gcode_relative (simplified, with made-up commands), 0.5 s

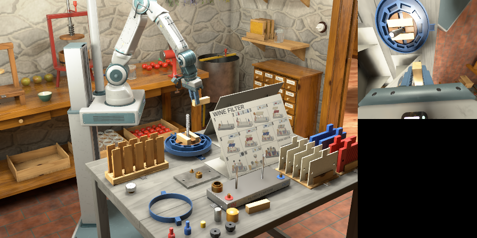R 462 -155 217, 17 12 -98, -59 81 0, 23. Base. Camera 452 -2073 882, -4 93 -37, 100 3 -2

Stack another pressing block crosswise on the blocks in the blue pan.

G91 G1 X-70.4 Y-70.6 Z9.8 A0.0 B0.2 C-1.2 S12.9
